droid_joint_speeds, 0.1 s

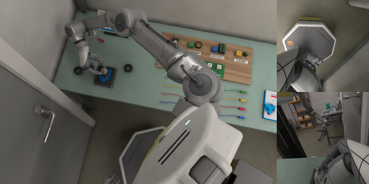R joints 70 36 -121 41 -19 95 90, 530 -236 872, -71 -17 -68, -22 98 -2, 10, tips 15 29 134, 17 63 136, 7 48 68, -11 47 60. L joints -23 34 -15 90 -95 78 -108, 216 181 728, -13 -99 2, 16 -1 99, 104, tips 9 10 133, 25 -112 135, 6 -113 135, -11 -113 131. Torso joints 793. Base. Camera 162 35 1920, 14 -25 -96, -85 -52 1

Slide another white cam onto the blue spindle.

[-0.02, -0.03, -0.01, -0.06, 0.01, 0.02, -0.02, 1.00, 0.000, 0.000, 0.000, 0.000, 0.000, 0.000, 0.000, 0.000, 0.000, 0.000, 0.000, 0.000, 0.00, 0.00, 0.00, 0.00, 0.00, 0.00, 0.00, 0.00, 0.000, 0.000, 0.000, 0.000, 0.000, 0.000, 0.000, 0.000, 0.000, 0.000, 0.000, 0.000, 0.000, 0.000, 0.000, 0.00]
